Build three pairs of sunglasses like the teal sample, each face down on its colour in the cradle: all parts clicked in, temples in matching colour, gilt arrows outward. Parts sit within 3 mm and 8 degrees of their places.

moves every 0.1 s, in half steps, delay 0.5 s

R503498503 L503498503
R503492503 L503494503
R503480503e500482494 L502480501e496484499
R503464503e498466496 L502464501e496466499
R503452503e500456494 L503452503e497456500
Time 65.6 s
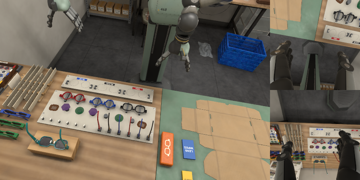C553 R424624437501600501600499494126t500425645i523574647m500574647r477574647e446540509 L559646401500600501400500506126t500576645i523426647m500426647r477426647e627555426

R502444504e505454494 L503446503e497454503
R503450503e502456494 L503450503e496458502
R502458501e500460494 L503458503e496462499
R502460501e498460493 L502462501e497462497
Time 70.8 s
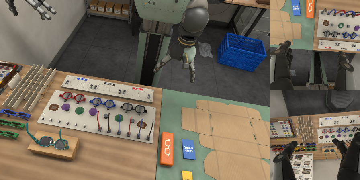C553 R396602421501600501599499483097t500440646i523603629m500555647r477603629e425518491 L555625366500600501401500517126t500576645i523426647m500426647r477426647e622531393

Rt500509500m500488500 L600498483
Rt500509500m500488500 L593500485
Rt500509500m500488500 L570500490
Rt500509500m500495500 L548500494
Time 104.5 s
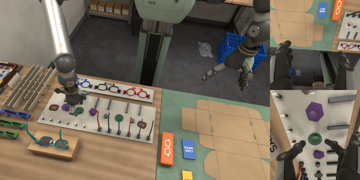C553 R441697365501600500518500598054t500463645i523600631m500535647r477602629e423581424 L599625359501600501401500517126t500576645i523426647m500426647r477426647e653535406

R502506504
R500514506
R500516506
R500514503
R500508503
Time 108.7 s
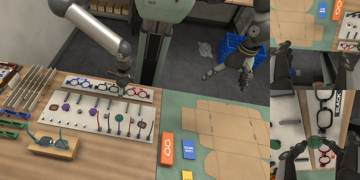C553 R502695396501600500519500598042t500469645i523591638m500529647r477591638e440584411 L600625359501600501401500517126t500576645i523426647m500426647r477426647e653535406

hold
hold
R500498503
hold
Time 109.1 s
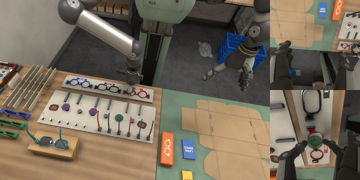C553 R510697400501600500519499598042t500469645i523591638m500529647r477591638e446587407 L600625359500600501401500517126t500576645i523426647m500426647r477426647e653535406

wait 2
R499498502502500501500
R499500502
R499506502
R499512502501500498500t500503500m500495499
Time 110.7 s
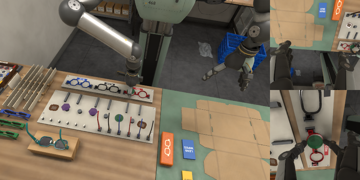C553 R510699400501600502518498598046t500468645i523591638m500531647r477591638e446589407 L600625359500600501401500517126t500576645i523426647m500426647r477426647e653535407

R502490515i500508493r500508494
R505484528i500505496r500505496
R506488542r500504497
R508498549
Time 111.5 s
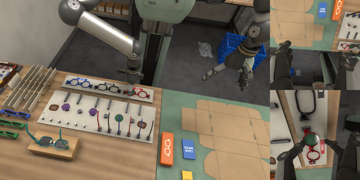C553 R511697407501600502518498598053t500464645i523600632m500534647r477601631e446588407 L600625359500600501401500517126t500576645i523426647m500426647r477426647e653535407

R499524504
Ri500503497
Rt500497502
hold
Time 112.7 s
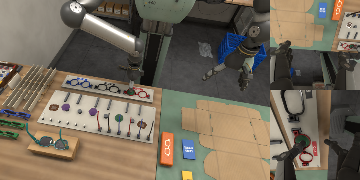C553 R511697409500600501518499598055t500462646i523603629m500535647r477602629e447590407 L600625358501600501401500517126t500576645i523426647m500426647r477426647e653535406

R466504396
R468502397e521490489
R468502403e526494486 Le498500496
R467504404
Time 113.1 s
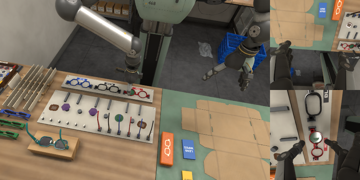C553 R507692394500600502518498598056t500462646i523603629m500535647r477602629e444584408 L600625359500600501401500517126t500576645i523426647m500426647r477426647e653535407

R469506411
R479510436
R486518467
R493512486
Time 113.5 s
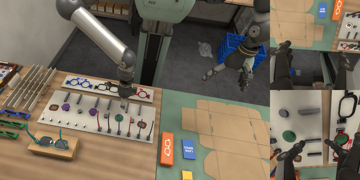C553 R499693371500600502518498598055t500463645i523603629m500535647r477602629e447582406 L599625358500600501401500517126t500576645i523426647m500426647r477426647e653534406

hold
hold
hold
hold
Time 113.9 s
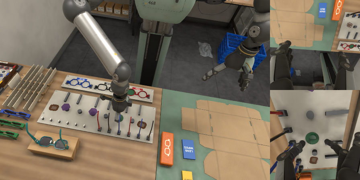C553 R494697356500600502518498598055t500463645i523603629m500535647r477602629e453584404 L600625358501600501401500517126t500576645i523426647m500426647r477426647e653535407

R499514504497500500500
R500526506t500502500m500498500
R500520506t500505500m500495500
R500506503498500499500
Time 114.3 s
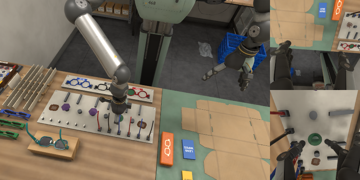C553 R494697356500600501518499598055t500463645i523603629m500535647r477602629e453585403 L600625359500600501401500517126t500576645i523426647m500426647r477426647e653535407

Rt500506500m500495500
Rt500506500m500495500
Rt500506500m500495500
Rt500502499m500498499
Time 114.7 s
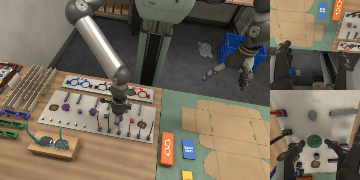C553 R495701356500600500518500598052t500464645i523603629m500534647r477602629e453587404 L599625359501600501401500517126t500576645i523426647m500426647r477426647e653535407

Rt500503499i500497503m500494499r500497503
Ri500495505r500494505
Rt500504499i500494505m500493499
hold
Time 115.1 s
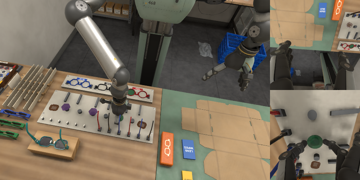C553 R495701356501600500518500598043t500469646i523603629m500530647r477602629e453587404 L600625359501600501401500517126t500576645i523426647m500426647r477426647e653535407

Rr500496503
Rr500496503
hold
R499496502r500497502
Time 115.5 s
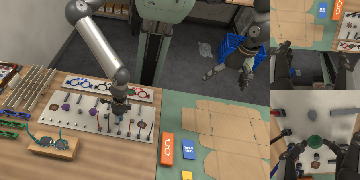C553 R495701356501600500518500598042t500469645i523597634m500529647r477597634e453587404 L600625359500600501401500517126t500576645i523426647m500426647r477426647e653535407

R499484504
R505470510
R523468531
R540474554i500504497r500499501
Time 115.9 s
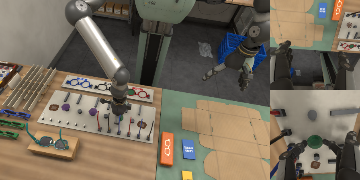C553 R495701356501600500518500598042t500469645i523592638m500529647r477593636e453587404 L600625359500600501401500517126t500576645i523426647m500426647r477426647e653535407

R551486569
R557494574e510500495
R560500577502502501500e517504493
R560500577e525510490
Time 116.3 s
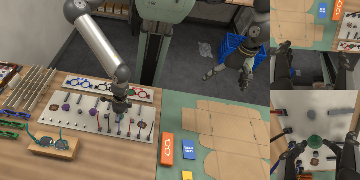C553 R497696359501600500518500598042t500469645i523592638m500529647r477592637e451584404 L599625358501600501401500517126t500576645i523426647m500426647r477426647e653535407

R559500575r500501499e524514491
R559500575501500498500e528510490
R556500573e530512489
R551500563r500499500
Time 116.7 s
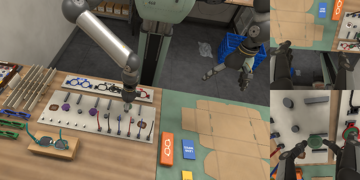C553 R509694375500600500518500598042t500469645i523594636m500529647r477591638e452584404 L600625359501600501401500517126t500576645i523426647m500426647r477426647e653535407

R536508547
R519516527
R506512511
hold
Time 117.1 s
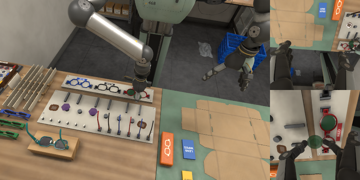C553 R522694391501600500519500598042t500469645i523594636m500529647r477592638e458587402 L600625359500600501401500517126t500576645i523426647m500426647r477426647e653535407

hold
hold
hold
hold
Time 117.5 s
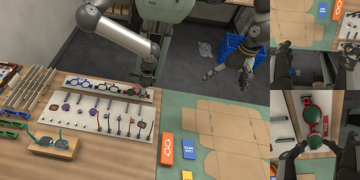C553 R528697397500600501519499598042t500469645i523594636m500529647r477590638e462590401 L600625359500600501401500517126t500576645i523426647m500426647r477426647e653535406

hold
hold
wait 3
R497500503
hold
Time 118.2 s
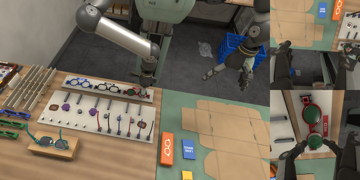C553 R528697397501600501519499598042t500469645i523594636m500529647r477590638e462590401 L600625359500600501401500517126t500576645i523426647m500426647r477426647e653535406

R497498503
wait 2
R500506500
R500514500t500503500i500501499m500495499
Rt500501500m500498500
R499502502t500499500i500501500m500501500
Ri500501499
Rt500499500m500501500
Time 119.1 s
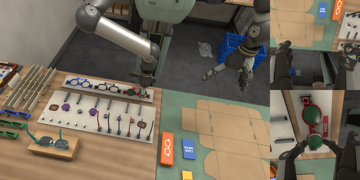C553 R527697397501600501519499598042t500469645i523594636m500529647r477590638e462590401 L600625359500600501401500517126t500576645i523426647m500426647r477426647e653535406

Rt500499500m500501500
Rt500496500i500499501m500503500
Rt500496500m500504500
Ri500502499r500502499
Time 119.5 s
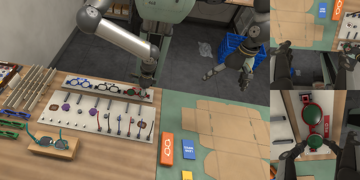C553 R528699397501600501519499598045t500468645i523593637m500530647r477590638e462591401 L600625359500600501401500517126t500576645i523426647m500426647r477426647e653535406

Ri500505496m500502500r500507495
R499496504i500506495r500508494
R501490514i500507494r500508494
R503484527i500504497r500506496
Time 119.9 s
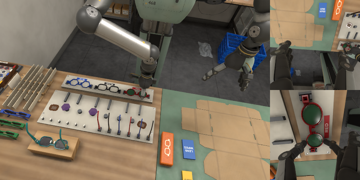C553 R528699397501600501519499598050t500465645i523594637m500533647r477590638e462591401 L600625359500600501401500517126t500576645i523426647m500426647r477426647e653535406

R506490542i500504496r500504497
R506500551i500504496r500502498
R504512535i500503497
R501520514r500503497
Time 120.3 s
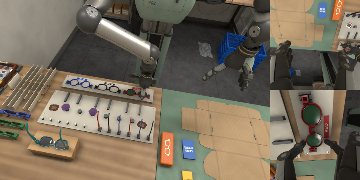C553 R528698399501600501519499598052t500464645i523598633m500534647r477599632e462591401 L600625358500600501401500517126t500576645i523426647m500426647r477426647e653535406

R499522504r500504496
R499524502r500504496
R499524504r500504496
Rt500499501r500504496
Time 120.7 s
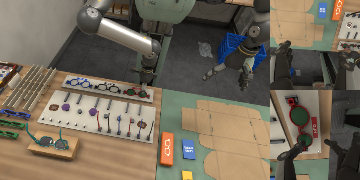C553 R529698407501600500519499598052t500464645i523602630m500534647r477599632e463593401 L600625359500600501401500517126t500576645i523426647m500426647r477426647e653535406

R499522504r500504496
Rt500499502
R498518506
R499504507
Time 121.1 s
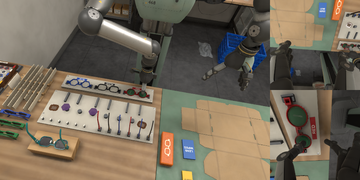C553 R529699406500600498519502598051t500465644i523602629m500534647r477599633e464594401 L599625359500600501401500517126t500576645i523426647m500426647r477426647e653535406

R497486503510500498500t500498503r500504496
R490464496507502498500t500499502e482468500
R477450490504506498500t500500501
R452464476503516500500t500501499
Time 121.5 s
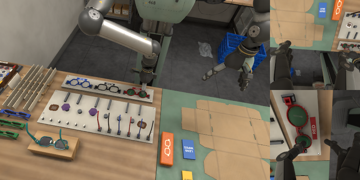C553 R529700406500600497519503598051t500466644i523602629m500534647r477598633e464594401 L600625359501600501401500517126t500576645i523426647m500426647r477426647e653535406

R429488462502526501500r500504496
R418502454500530500500
R412504449500532500500
R413502451500532500500
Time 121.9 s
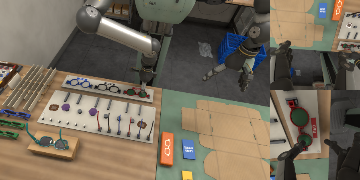C553 R527693405501600500521500598053t500464646i523602629m500534647r477598633e460588401 L600625358500600501401500517126t500576645i523426647m500426647r477426647e653535407

R412502449500532500500r500504496
R410502451500532500500
R413502453497532500500e458492530
R413502451497532500500
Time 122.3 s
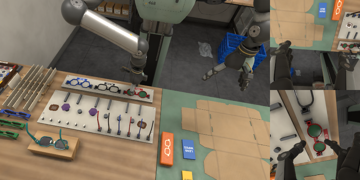C553 R510692395501600501542499591052t500465645i523602629m500534647r477598633e446586407 L599625358500600501401500517126t500576645i523426647m500426647r477426647e653535407

R413502451500532500500r500504496
R415502452500532500500
R414502449499532502500
R419500453499530502500
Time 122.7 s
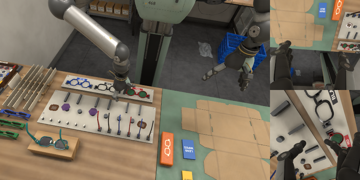C553 R491693384501600501563499578052t500465645i523602629m500534647r477598634e434585415 L599625359500600501401500517126t500576645i523426647m500426647r477426647e653535407

R425502458499528502500
R446510471500520500500r500504497
R471516485500510500500
R488512495499504502500
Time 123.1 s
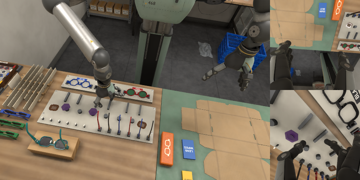C553 R472694372501600500580499560052t500465645i523602629m500534647r477597634e428585420 L599625359501600501401500517126t500576645i523426647m500426647r477426647e653535407

Rr500504496
hold
Rr500504497
hold
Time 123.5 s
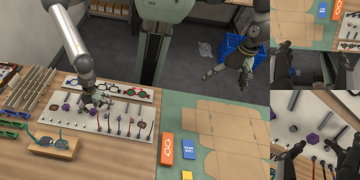C553 R459696365501600501588499547052t500465645i523602629m500534647r477598633e427586421 L599625359501600501401500517126t500576645i523426647m500426647r477426647e653535407

hold
Rr500501499
hold
R502498501
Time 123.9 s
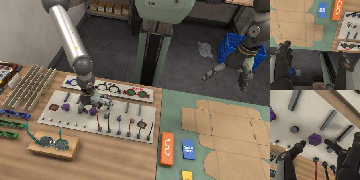C553 R459697365500600500588500547052t500465645i523602629m500534647r477599632e427587421 L599625359501600501401500517126t500576645i523426647m500426647r477426647e653535407

hold
R502498501
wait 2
R502506501500500497500
R502514501
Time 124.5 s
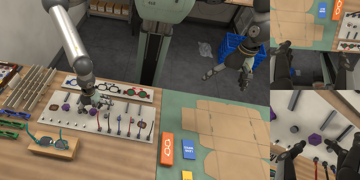C553 R459697364500600500588500547052t500465645i523602629m500534647r477602629e428587420 L599625359501600501401500517126t500576645i523426647m500426647r477426647e653535407

R500516503
R502514501e509504492
hold
R500500500500500500500
hold
R500500503t500504500m500496500
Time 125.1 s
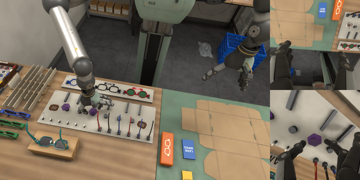C553 R459699364501600500588499547052t500465645i523602629m500534647r477602629e428588420 L599625359501600501401500517126t500576645i523426647m500426647r477426647e653535407

Rt500505500m500494500
R500500503t500505500
Rt500505500m500494500
Rt500505500m500494500
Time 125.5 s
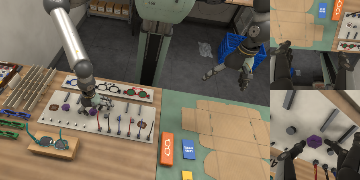C553 R459701364501600500588499547052t500465645i523602629m500534647r477602629e429588420 L599625359501600501401500517126t500576645i523426647m500426647r477426647e653535407

Rt500505500m500494500
Rt500503499i500499501m500495498r500499501
Ri500496504m500494498r500495504
Ri500494505r500494505
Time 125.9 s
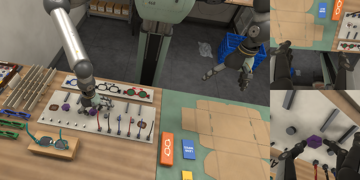C553 R460701364501600500588499547043t500469645i523602629m500529647r477602629e429588420 L599625359501600501401500517126t500576645i523426647m500426647r477426647e653535407

Rt500503499i500494505r500494505
Rm500495499r500494505
Ri500496503
hold
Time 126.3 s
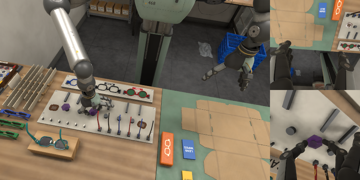C553 R460701364501600500588499547039t500470645i523601630m500527647r477601630e429588420 L599625359501600501401500517126t500576645i523426647m500426647r477426647e653535407

Ri500497502r500499500
R499488504
R498470509i500498501
R495464514500496500500i500498501r500498501
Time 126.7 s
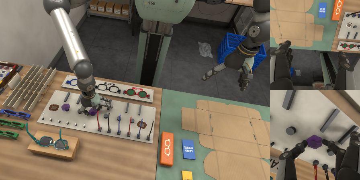C553 R459701364501600500588499547039t500470645i523596635m500527647r477595636e429588420 L599625359501600501401500517126t500576645i523426647m500426647r477426647e653535407

R490472526500488500500
R486486541500480500500
R482492551500472500500
R478498558500466500500
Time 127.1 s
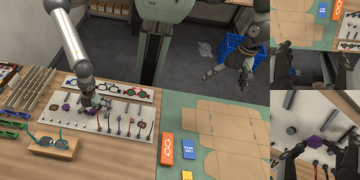C553 R459699365501600500588499547039t500470645i523592637m500527647r477593637e427587421 L599625358501600501401500517126t500576645i523426647m500426647r477426647e653535407

R476500564500464500500
R476498567500464500500
R476498567500464500500e469486545
R476500567500464500500
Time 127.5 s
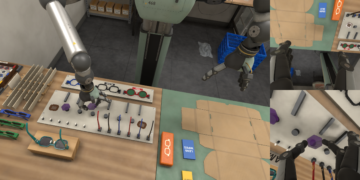C553 R457694371501600500583499556039t500470645i523591638m500527647r477591638e421584427 L599625359501600501401500517126t500576645i523426647m500426647r477426647e653535407

R476500567500464500500
R476500567500466500500
R475498568500464500500e473508561
R476498564502466501500e474508560
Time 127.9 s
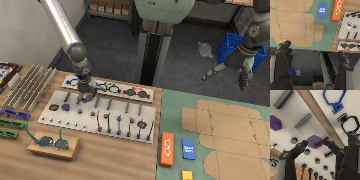C553 R452694385501600500564499577039t500470645i523591638m500527647r477591638e413581437 L599625359501600501401500517126t500576645i523426647m500426647r477426647e653535407

R480500559502466501500
R485504545500474500500
R488512532500484500500
R494514519
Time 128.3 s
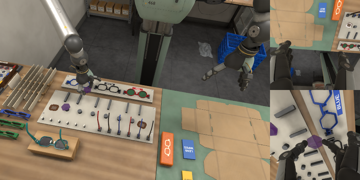C553 R446694399501600500541500591039t500470645i523591638m500527647r477591638e407581451 L599625359501600501401500517126t500576645i523426647m500426647r477426647e653535406

R498508509
hold
R502498501500500500500
hold
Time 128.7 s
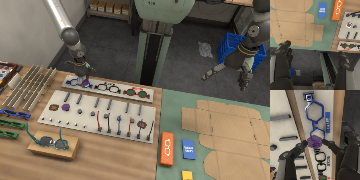C553 R442695411501600500520500598039t500470645i523591638m500527647r477591638e403582460 L599625359501600501401500517126t500576645i523426647m500426647r477426647e653535406

hold
hold
hold
hold
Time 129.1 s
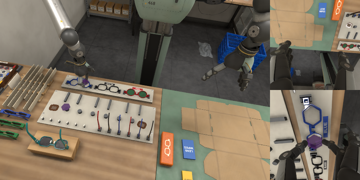C553 R441697412501600500518499598039t500470645i523591638m500527647r477591638e403583461 L599625359501600501401500517126t500576645i523426647m500426647r477426647e653535406

R503508500
R504516498m500497499
R503512500t500501500m500499500
Rt500499500m500501500
hold
Rt500499500m500501500
Rt500498500m500501500
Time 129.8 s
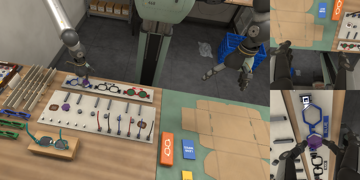C553 R442699412501600501518499598039t500470645i523591638m500527646r477591638e404583459 L599625359501600501401500517126t500576645i523426647m500426647r477426647e653535406

R502500501t500496500m500503500
Rt500495500m500505500
hold
Rt500499500i500502499r500502499
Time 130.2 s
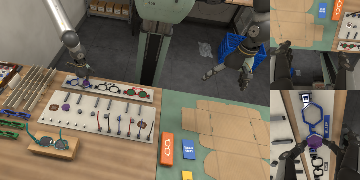C553 R442699412501600501518499598042t500469645i523591638m500529647r477591638e404584459 L599625359501600501401500517126t500576645i523426647m500426647r477426647e653535406

R500496503i500507495m500501500r500507495
R502488513i500509494r500509494
R505480525i500508494r500508494
R507486541i500506495r500505496
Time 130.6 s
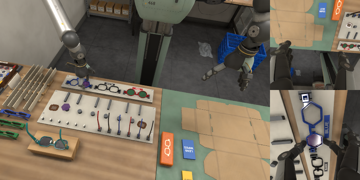C553 R442700412501600501518499598049t500465645i523591638m500532647r477591638e404584459 L599625359501600501401500517126t500576645i523426647m500426647r477426647e653535406

R509498548r500502498
R507512535r500503497
R504520514
R502522501
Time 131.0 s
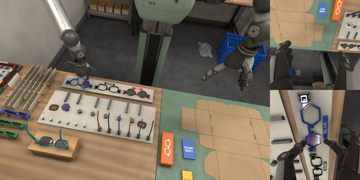C553 R442697415501600500518500598050t500465645i523600632m500533647r477600631e403583462 L599625359501600501401500517126t500576645i523426647m500426647r477426647e653535406

R500524503e504514490
R500524506e504516490
R501524508t500496502
Rt500495503
